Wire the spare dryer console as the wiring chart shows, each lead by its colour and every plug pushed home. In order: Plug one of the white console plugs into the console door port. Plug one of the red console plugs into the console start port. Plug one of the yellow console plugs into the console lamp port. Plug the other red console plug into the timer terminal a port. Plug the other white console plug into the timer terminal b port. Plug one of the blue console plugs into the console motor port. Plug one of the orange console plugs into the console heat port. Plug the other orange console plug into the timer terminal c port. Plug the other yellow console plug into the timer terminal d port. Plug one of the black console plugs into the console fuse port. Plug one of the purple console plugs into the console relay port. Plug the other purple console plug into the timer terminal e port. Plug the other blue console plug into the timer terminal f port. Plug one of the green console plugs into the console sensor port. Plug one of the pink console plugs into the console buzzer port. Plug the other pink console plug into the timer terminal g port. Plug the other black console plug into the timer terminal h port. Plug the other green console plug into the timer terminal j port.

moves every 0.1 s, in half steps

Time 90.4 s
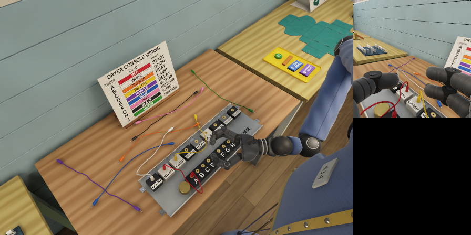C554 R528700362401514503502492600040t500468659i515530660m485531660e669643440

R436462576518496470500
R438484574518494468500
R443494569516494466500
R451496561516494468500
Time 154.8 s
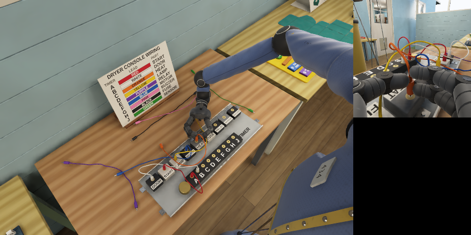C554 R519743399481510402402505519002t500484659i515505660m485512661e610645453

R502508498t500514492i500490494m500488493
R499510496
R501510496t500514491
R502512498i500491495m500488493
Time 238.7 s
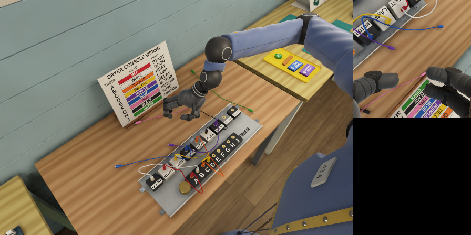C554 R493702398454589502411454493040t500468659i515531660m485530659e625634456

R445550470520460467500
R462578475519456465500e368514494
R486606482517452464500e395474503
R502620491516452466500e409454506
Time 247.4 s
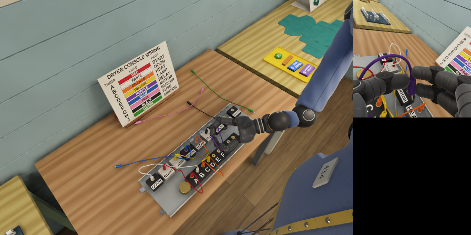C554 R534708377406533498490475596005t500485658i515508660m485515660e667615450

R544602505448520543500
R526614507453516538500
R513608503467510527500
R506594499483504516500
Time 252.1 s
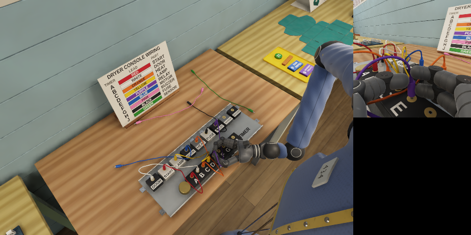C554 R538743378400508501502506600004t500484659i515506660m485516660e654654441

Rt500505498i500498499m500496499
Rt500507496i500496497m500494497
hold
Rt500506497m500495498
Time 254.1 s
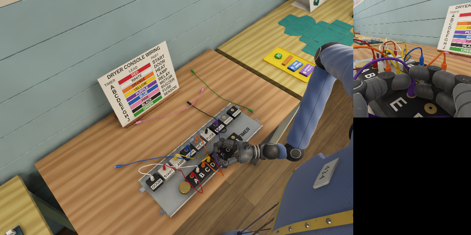C554 R538745378400508501502505600000t500487658i515504659m485514660e654655440

R500504498t500499498i500507499m500501498
R500500498t500486501i500521501m500511499
R500498498t500483501i500519501m500515500
R500496498t500482501i500518501m500517501
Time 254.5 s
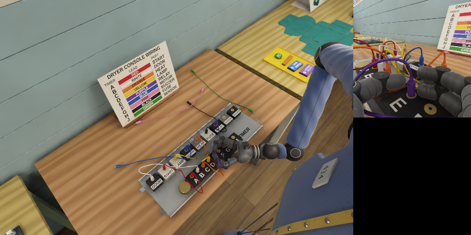C554 R538745378400509501502505600022t500476658i515520660m485522659e654655440

Ri500511500m500514501
Rt500493500m500510500
Rt500495504i500496500m500498500
Rt500501503i500492499m500492499
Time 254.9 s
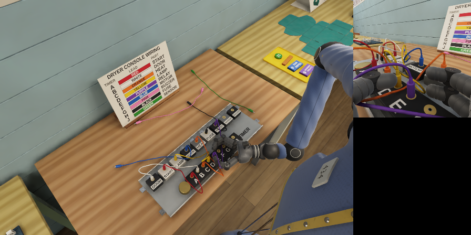C554 R538745378400508501502506600043t500465659i515529660m485533660e654655440

R505498495t500507500i500489497m500488497
R523494493t500510497i500491497m500489497
R545488493t500508495i500492499m500491499
R564474493t500503497i500496501m500496501e548470496
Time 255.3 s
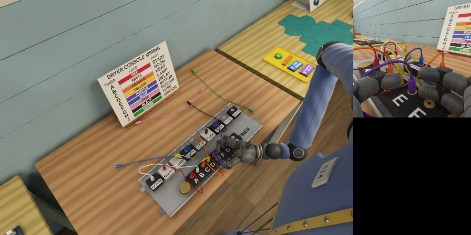C554 R543744378400508501502506600022t500474658i515517657m485520657e656654440

R570456494t500499499
R562428491t500499501i500499501m500499501
R540398494t500500502i500504502m500504502
R518378496t500494502i500515502m500512502
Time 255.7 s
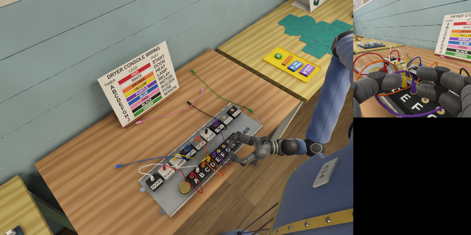C554 R555729377400509502502506600021t500474658i515516659m485519659e667641442

R505382497t500494501m500512501
R500428498i500510500
hold
hold
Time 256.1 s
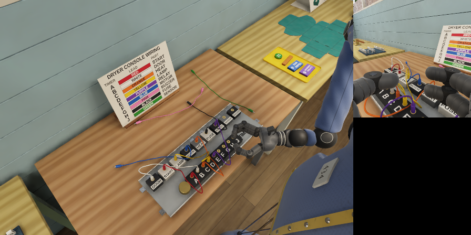C554 R556714377400508502502506600040t500468658i515530660m485530660e671628444

hold
R500486498500500500500
R498468498502500500500
R491430496
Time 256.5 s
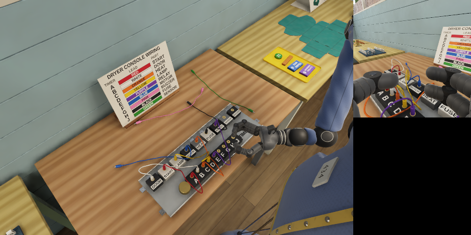C554 R555711377400508502502506600040t500468659i515530660m485531660e672626444

R478400494
R445404493
R412430491504498499500
R394462489517496492500
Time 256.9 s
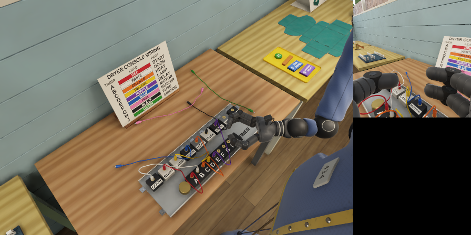C554 R544693376400509502502504600040t500468659i515530660m485531660e673617446

R389486486532496487500
R382496483547492480500
R376498481556488474500e440534516
R373498479563484471500e427532521
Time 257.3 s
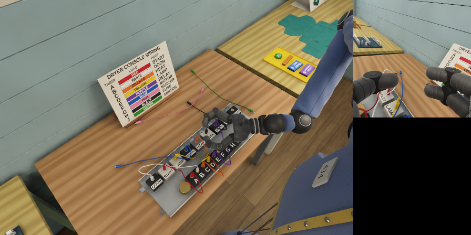C554 R519692373402521501495474597040t500468659i515530660m485531660e663626449

R375500479569480469500e421532522
R390502482565478470500e433532514
R405502485559476472500e439524510
R418502486552476473500
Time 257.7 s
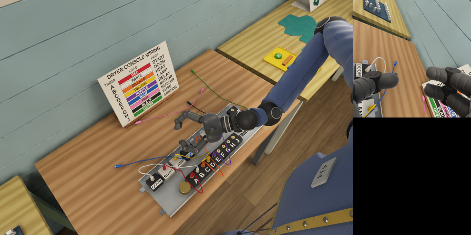C554 R495693370408540500472437572040t500468659i515530660m485531660e646636451

R429500490546476476500
R435500491542476477500
R439502490538476478500
R443502489537474480500
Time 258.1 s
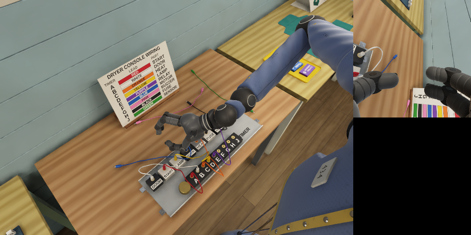C554 R481694368416554500451424543040t500468659i515530660m485531660e628636455

R445500489535472481500
R445502491534472479500
R443502491536470478500
R439502492538466476500e362454506
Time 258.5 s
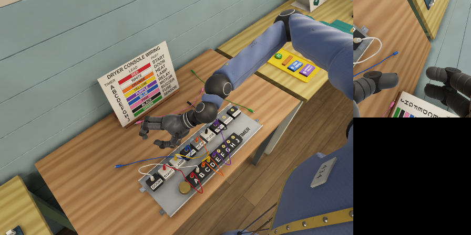C554 R469695367423564499436424511040t500468659i515530660m485531660e604631458

R433502491540462474500e351444500
R423500491545454470500
R416502491547446468500
R412500491544442466500
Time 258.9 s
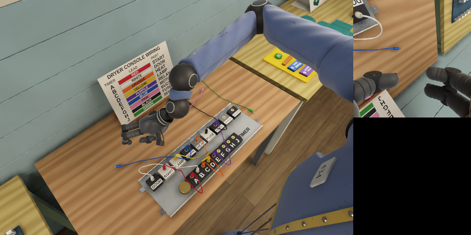C554 R453696366437578498428441465040t500468659i515530660m485531660e572620456

R414506491540440467500e362444463
R417520493539438470500e372456455
R426542497535436470500e388472451
R447568499531434471500e406490452
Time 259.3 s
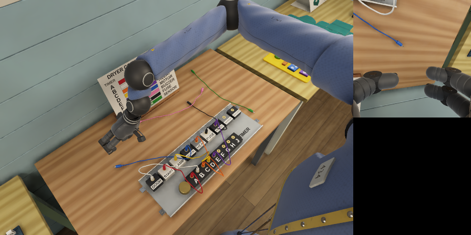C554 R435702365457590497445471422040t500468659i515530660m485531660e545610446

R468590502527434472500
R485606505523432473500
R491614504517432474500
R493618504513436475500e439530449
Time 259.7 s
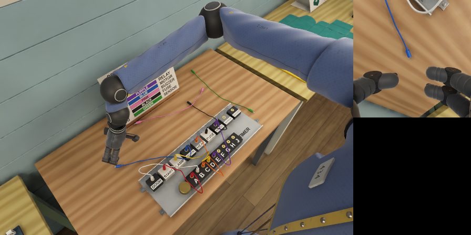C554 R431724367478598496487493401040t500468659i515530660m485531660e530614437

R493614504510442478500e440530447
R493606504507452482500e453544450
R494590501506466489500e469550459
R496568499503484495500
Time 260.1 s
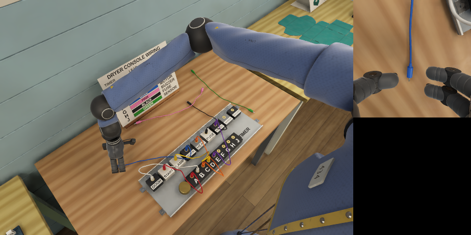C554 R429748368494600496522497403040t500468659i515530660m485531660e519622426

R500542498502494500500
R502516498
hold
hold
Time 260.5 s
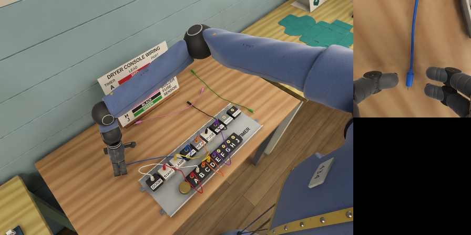C554 R429754368494600496525498403040t500468659i515530660m485531660e519625424

hold
R500498498
Rt500506500i500497500m500497500
R502500498500504500500t500507500i500495500m500495500
R502504500500508500500i500495500m500495500
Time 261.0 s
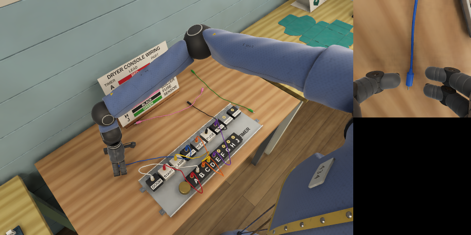C554 R429754368494600496524498403033t500472659i515528660m485528660e519625424

R502508500500510500500t500503500i500495500m500495500
R502510500500508502500i500495500m500495500
R502514498500506502500t500502500i500495500m500495500
R502516498500504500500t500503500i500495500m500495500
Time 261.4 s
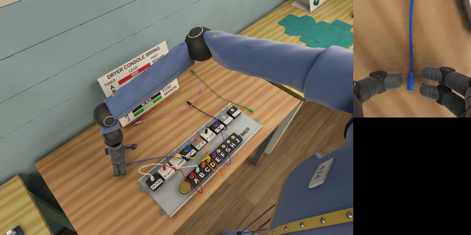C554 R429757368493600497518498402024t500475659i515522660m485522660e519628424

R500514498t500503500i500495500m500495500
R500510498500502500500t500504500i500495500m500495500
R502504498t500504500i500495500m500495500
Rt500504500i500495500m500495500
